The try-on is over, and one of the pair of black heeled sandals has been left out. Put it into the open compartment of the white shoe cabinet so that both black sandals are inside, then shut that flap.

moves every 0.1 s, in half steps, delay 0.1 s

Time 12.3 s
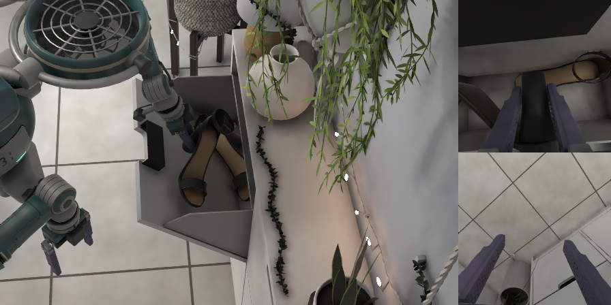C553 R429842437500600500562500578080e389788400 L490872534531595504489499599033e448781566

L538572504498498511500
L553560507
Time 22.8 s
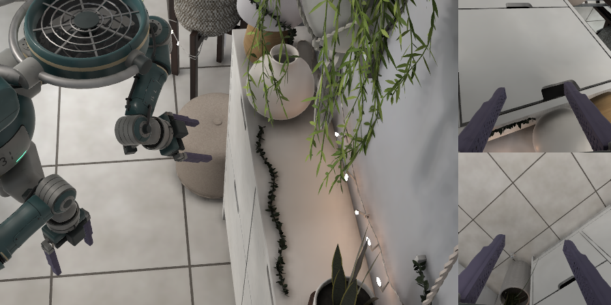C553 R429842437500600500562500578080e389788400 L495827506558569544465472589079e467776534

done
